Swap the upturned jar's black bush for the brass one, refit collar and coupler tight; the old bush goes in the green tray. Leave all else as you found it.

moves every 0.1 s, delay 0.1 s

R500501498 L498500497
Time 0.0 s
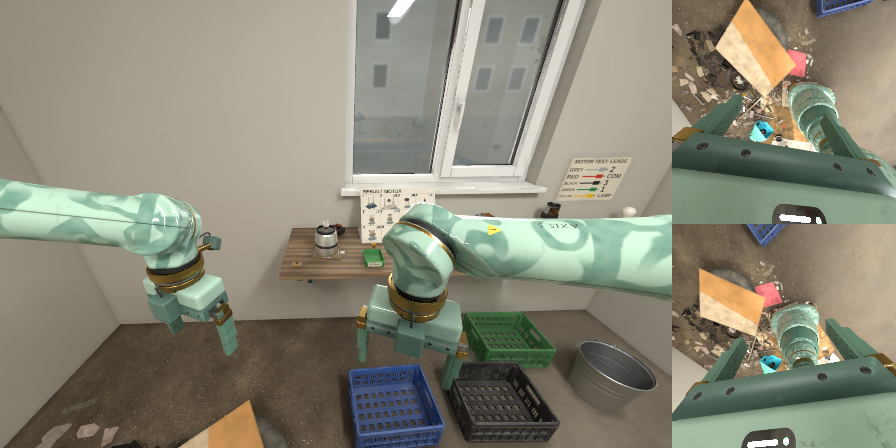C525 R524590308501600500594499467110e585525269 L442590321501600500594499466110e382512278 E520525

B501497499
B505488495
B510477489
R504501498 B514465484
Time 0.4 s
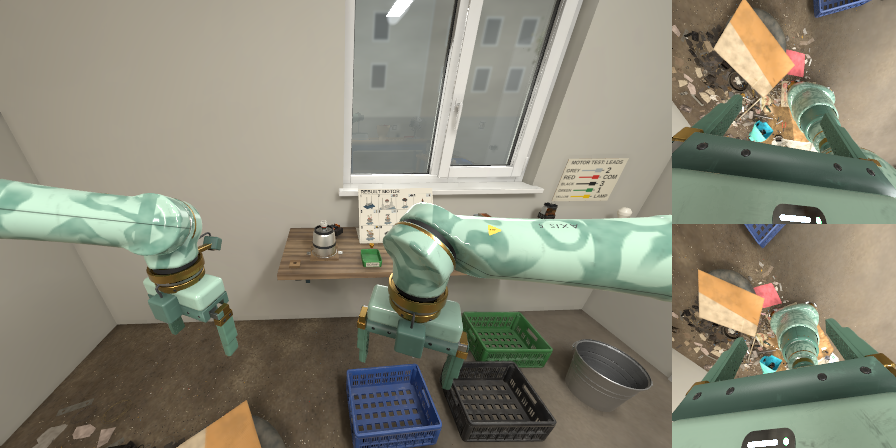C525 R525590308501600500594499467110e585525269 L443590321502600500594498465110e382512278 E520525

B518456480
B521449477
B522445475
B522443474
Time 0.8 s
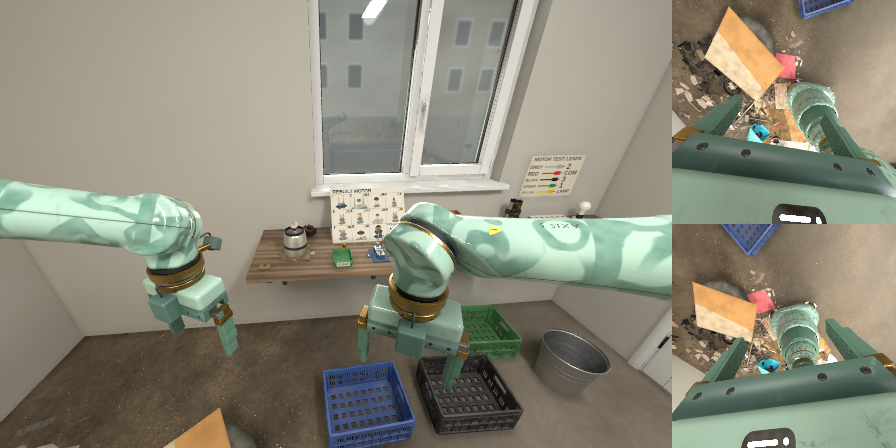C525 R524590308501600500594499467110e582525269 L442590321502600500594499465110e378512277 E520525

B522444475
B521448477
B519455480
B515464483
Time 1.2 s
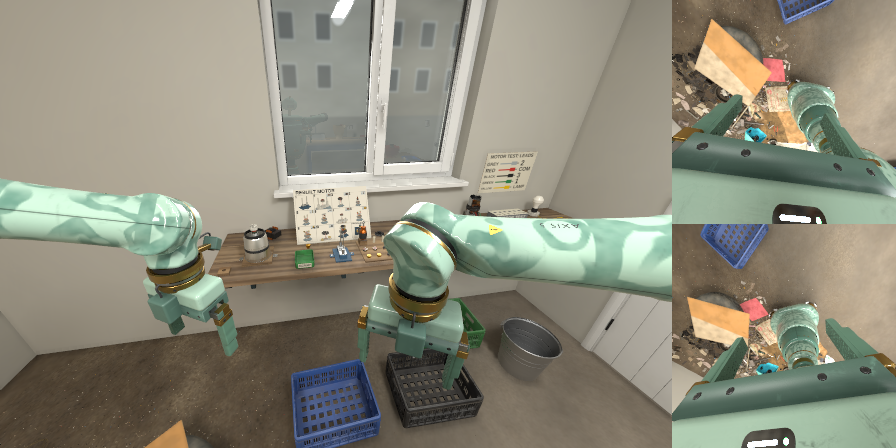C525 R524590308500600500594500467110e582525269 L442590321501600500594499465110e378512277 E520525

B510475488
B505487494
hold
B502501499
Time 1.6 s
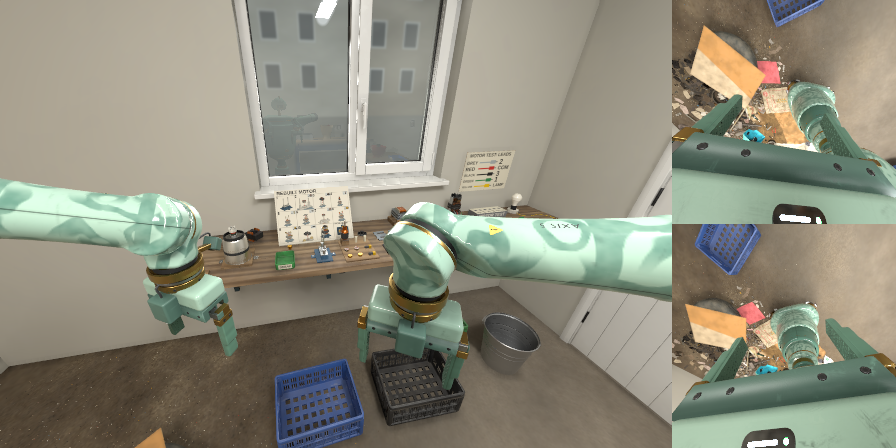C525 R524590308500600500594500467110e584525269 L442590321501600500594499465110e381512278 E520525

B504502499
B506503498
B508504498
B509505497
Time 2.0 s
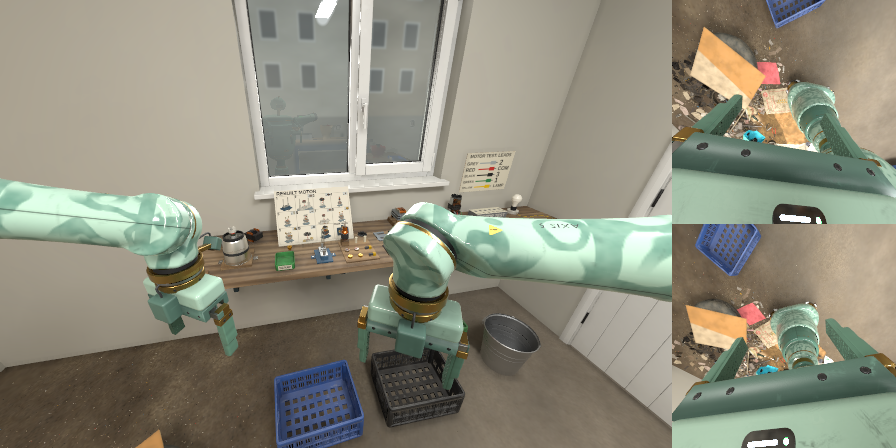C525 R524590308500600500594500467110e585525268 L442590321501600500594499465110e381512278 E520525

B511506497
B513507496
B515508495
B516509494
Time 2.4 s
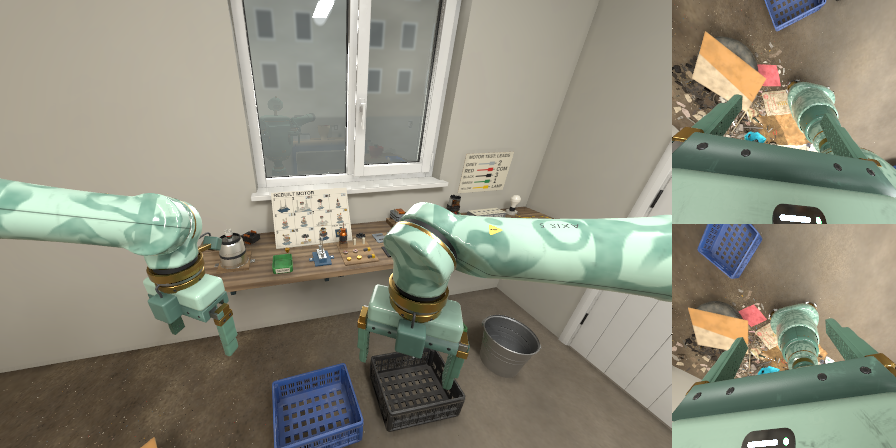C525 R524590308501600500594499467110e586525268 L442590321502600500594499465110e382512278 E520525

B518510494
B519510494
B520511494
B521511493
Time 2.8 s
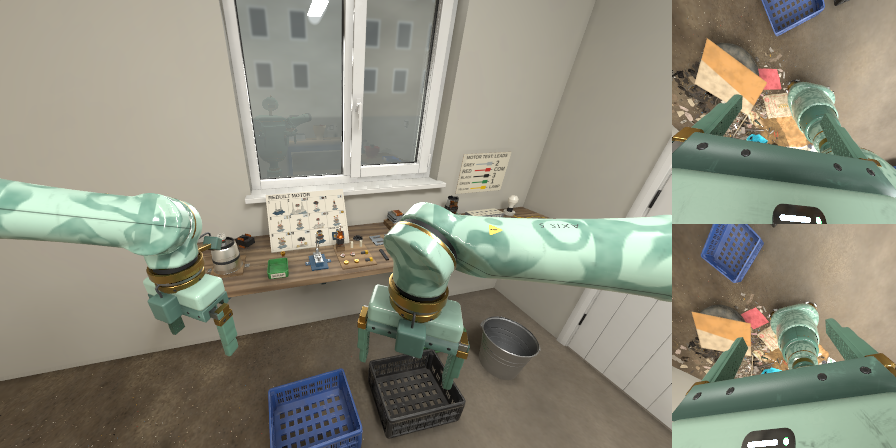C525 R524590308501600500594499467110e586525268 L442590321502600500594499465110e382512277 E520525

B523512493
B524513492
B525514492
B526514492
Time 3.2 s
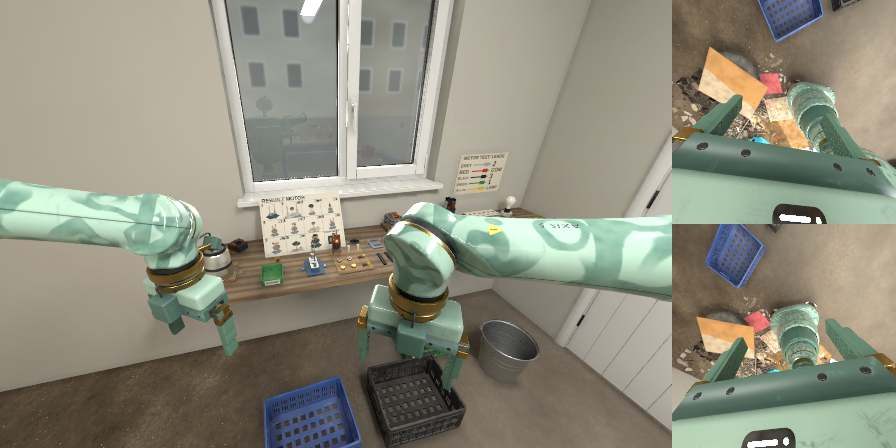C525 R524590308500600500594500467110e585525268 L442590321502600500594499465110e382512277 E520525

B527514492
B528515491
B527515491
L503503510 B528515491
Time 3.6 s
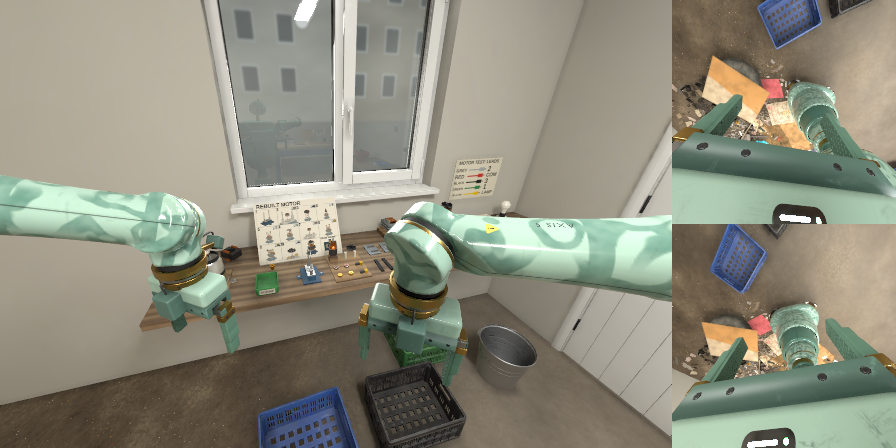C524 R526589312501600501594500467110e588526276 L444589325502600502594499465110e385512285 E520525

B529515491
B530515491
B528515491
L499498495 B528515491
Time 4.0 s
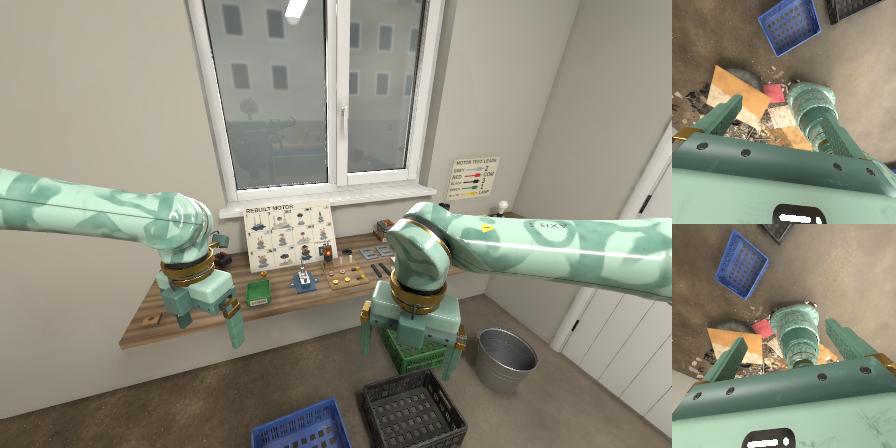C525 R526591313500600500594499467110e587526273 L444590326501600500594499466110e387511285 E520525

B528515491
B528515491
B527515491
B526514492
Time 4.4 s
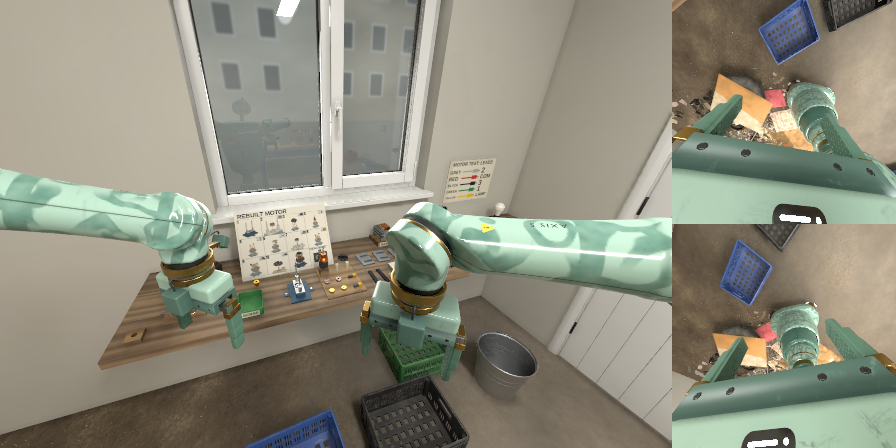C525 R526590313500600500594499467110e587526273 L444590326501600500594499466110e387511285 E520525

B526514492
B525514492
B524513492
B523512493
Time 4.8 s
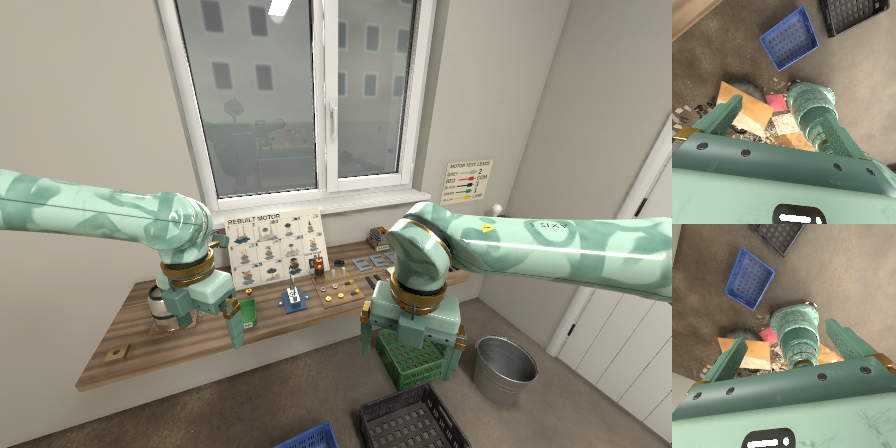C525 R526590313500600500594499467110e587526274 L444590326501600500594499465110e387511286 E520525

B522511493
B520511493
B519510494
B518510495
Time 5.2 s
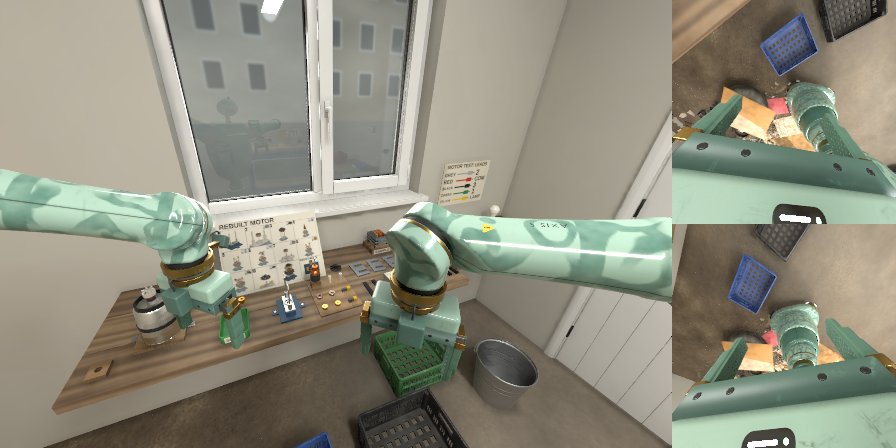C525 R526590313500600500594500467110e587526274 L444590326501600500594499465110e387511286 E520525

B516509495
B515508495
B513506496
B511506497
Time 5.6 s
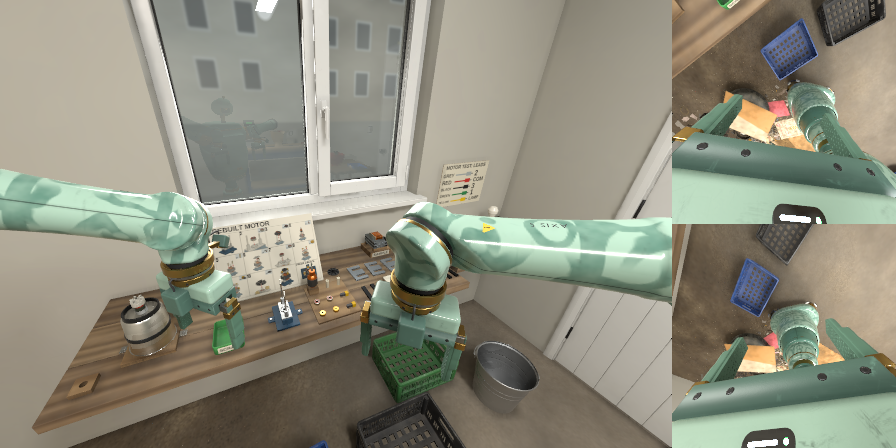C525 R526590313501600500594499467110e587526274 L444590326502600500594499465110e387511287 E520525

B509505497
B507504497
B505503498
B503502499
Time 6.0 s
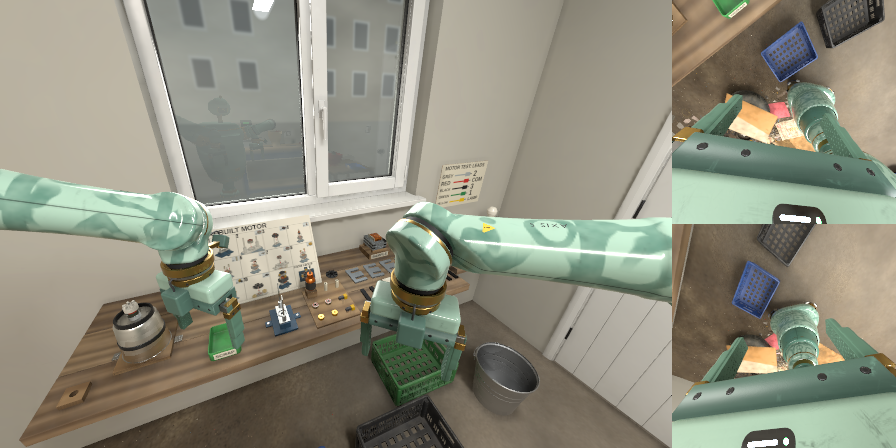C525 R526590313501600500594499467110e587526275 L444590326502600500594499465110e387511287 E520525

hold
hold
hold
B499505494
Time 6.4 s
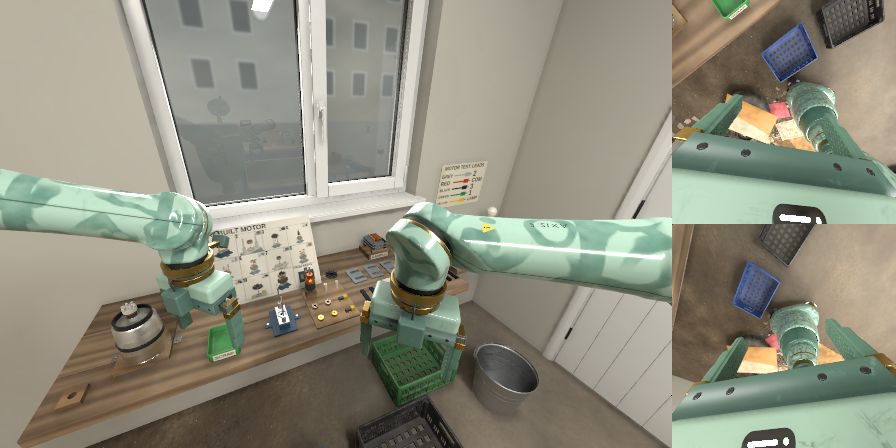C525 R526590313501600500594499467110e587526275 L444590326502600500594499465110e387511288 E520525

B497514482
B494524468
B493529460
B493531458
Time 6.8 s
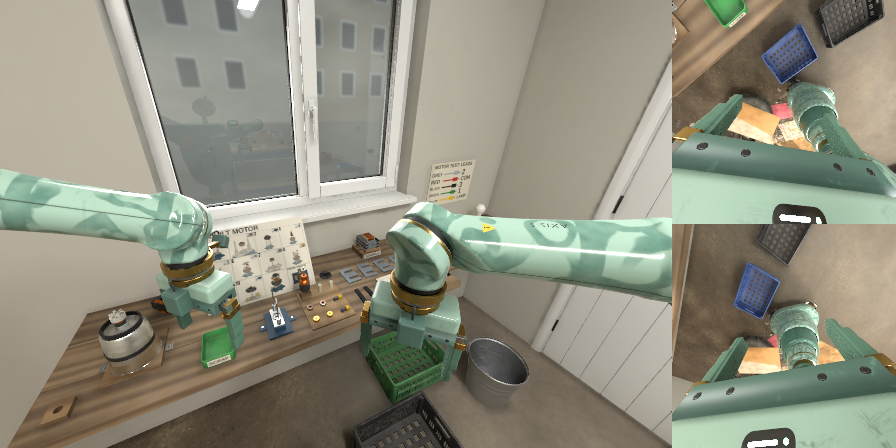C525 R526591312500600500594500467110e587527274 L444590325501600500594499465110e387511284 E520525

B494529462
B495519477
L488492477
L490491489
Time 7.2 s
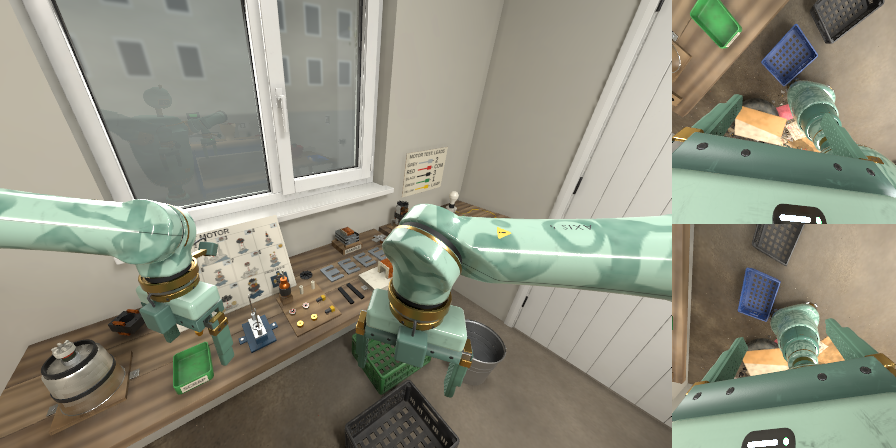C526 R523589303500600500594500467110e585523264 L441592315501600498594498465110e378513269 E520525

L495493507
R512509520498500501500 L509507518498500501500 B501500498
R531513516 L530507516
L515499501
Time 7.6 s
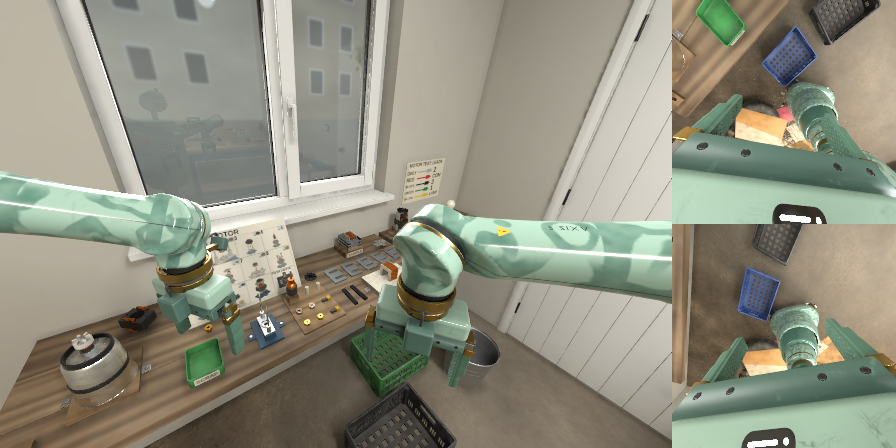C525 R528591310500600500594500467110e590525271 L445590322502600500594499465110e387509279 E520525

hold
R479496491
hold
hold
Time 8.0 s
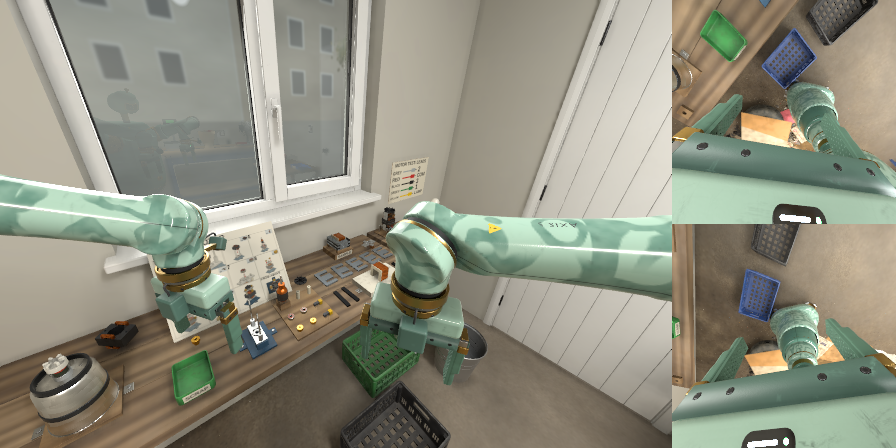C524 R528589312503600501594498467110e594526273 L446591324504600501594496465110e392512290 E520525

hold
hold
hold
R489495490 L489498489 B501503499
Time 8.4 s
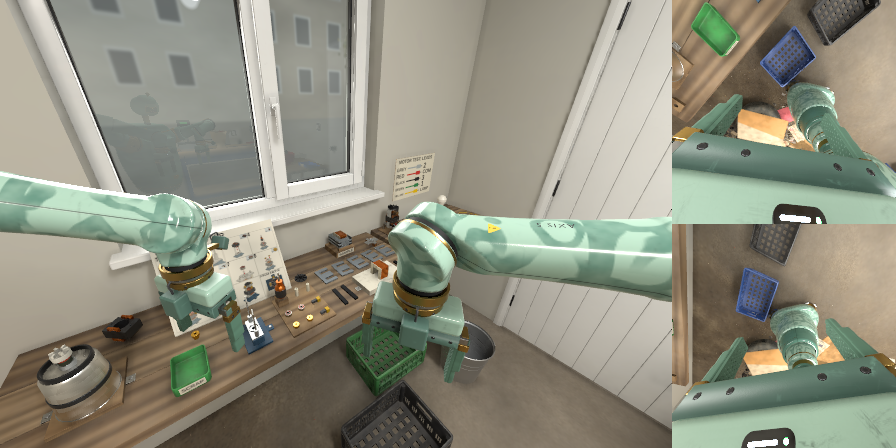C525 R526590311500600500594500467110e585526271 L444590324501600500594499465110e384511285 E520525

L501498498
hold
hold
R497498496
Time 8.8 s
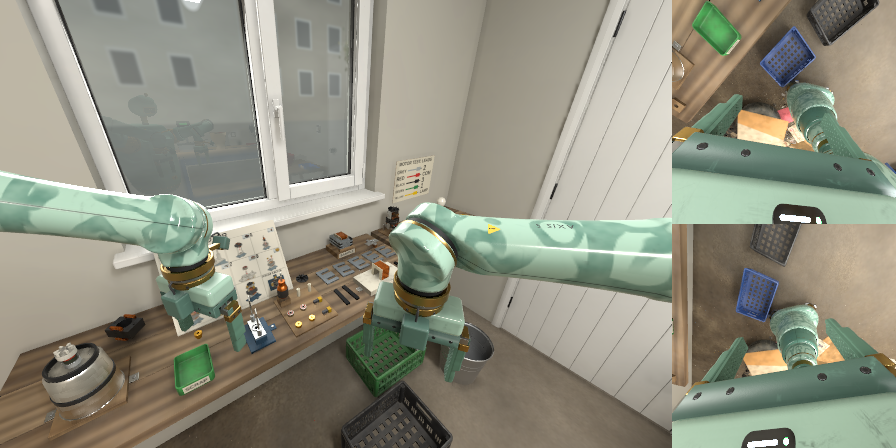C525 R527591312500600500594500467110e587526273 L445591325502600500594498465110e385511285 E520525

hold
B501496504
B501494506
B502493508
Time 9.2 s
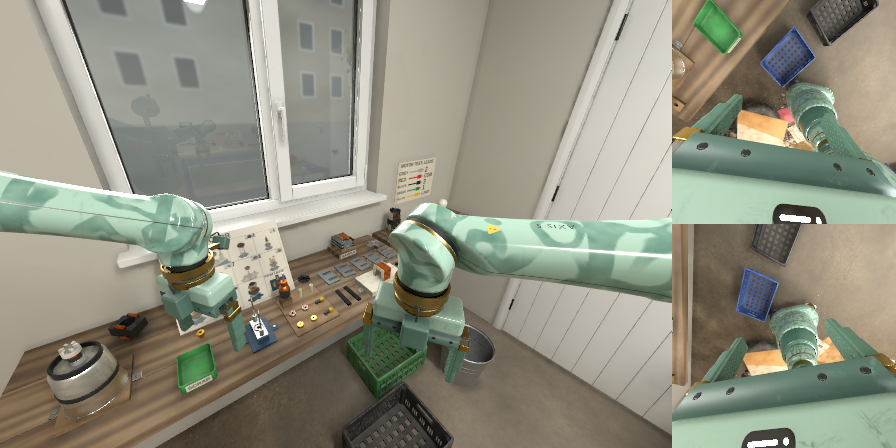C525 R527590313501600501594499467110e588526274 L445590325502600501594498465110e387511288 E520525

B501494507
B499501499 E502500
E519504
E548511
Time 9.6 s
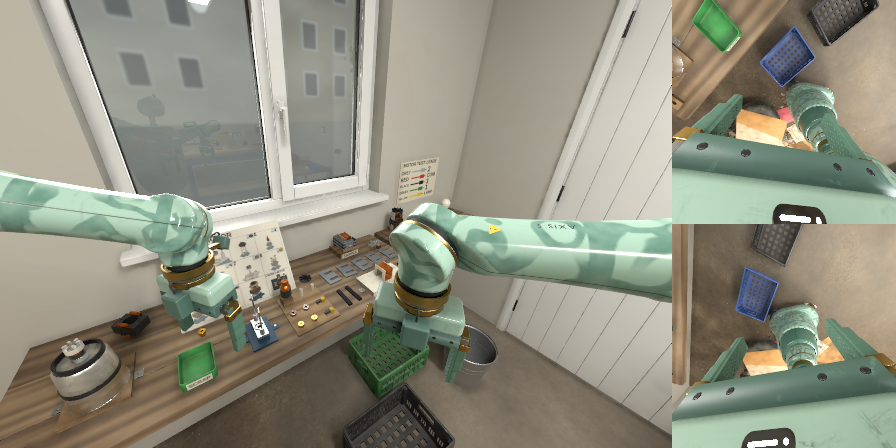C525 R527590313501600501594500466110e588526275 L445590325502600501594498465110e386511288 E520525

E580519
E600524
E600524
E577518
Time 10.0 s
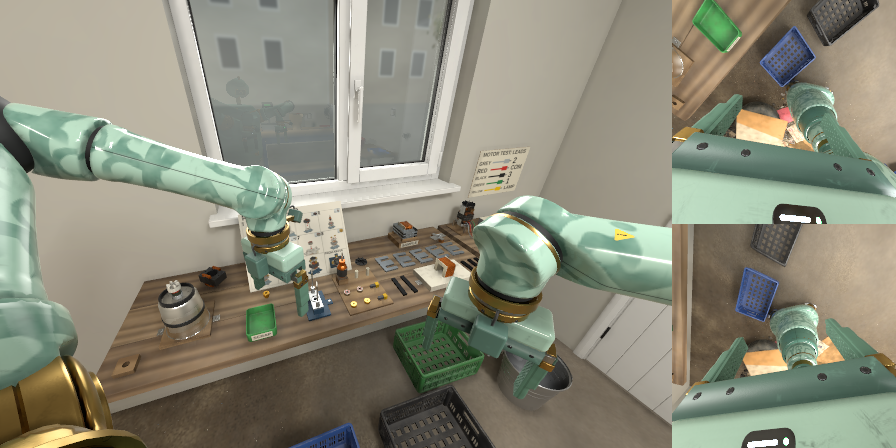C529 R553588300501600500579500439110e598524245 L478589337502600500578498438110e411509320 E538529

hold
hold
hold
hold
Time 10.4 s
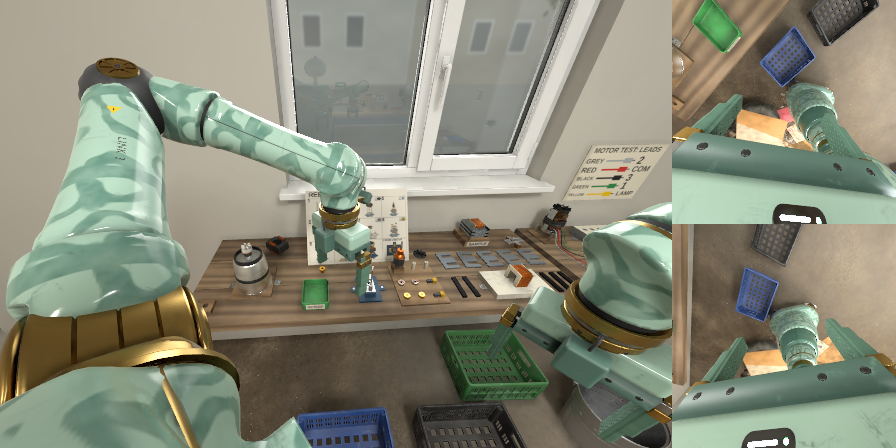C532 R567587288501600500565499424110e600523224 L502587340502600500564498423110e432508336 E550532

hold
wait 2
L491501508500506500497
L480503518500513500491
L469505527500519500500
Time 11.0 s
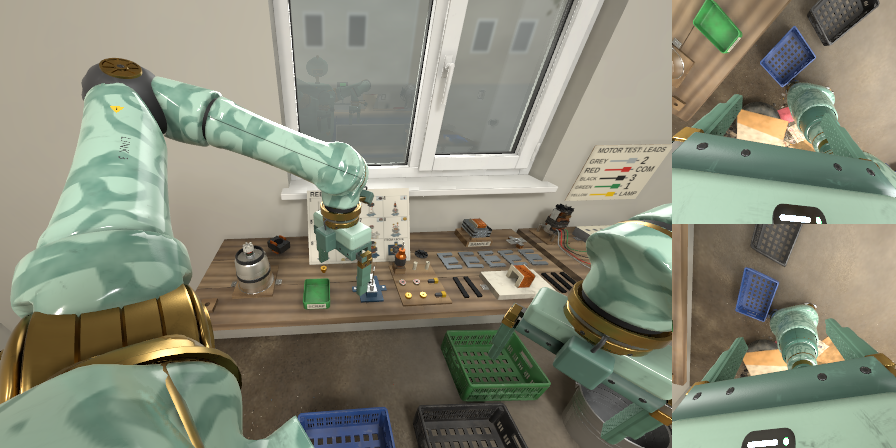C532 R567587288501600500565500424110e600523224 L501588341502600500561498421107e431509337 E550532

L462506533501523501495
L461507534501525501500
L462507533501525501494
L462508534500526501500
